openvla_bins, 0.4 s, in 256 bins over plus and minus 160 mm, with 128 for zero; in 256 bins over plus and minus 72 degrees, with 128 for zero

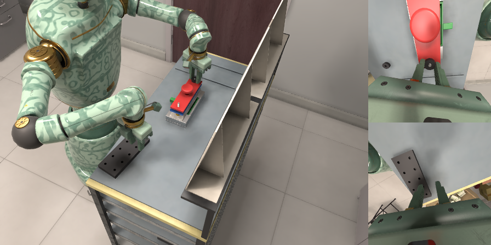R -159 71 1040, -4 63 77, 77 52 -38, 30. L 45 -183 1274, -4 63 78, -73 -55 41, 25. Base. Camera 984, 4 -63 -77

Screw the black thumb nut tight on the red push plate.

128 128 128 128 128 128 70 128 128 129 128 124 124 45 128 128 128
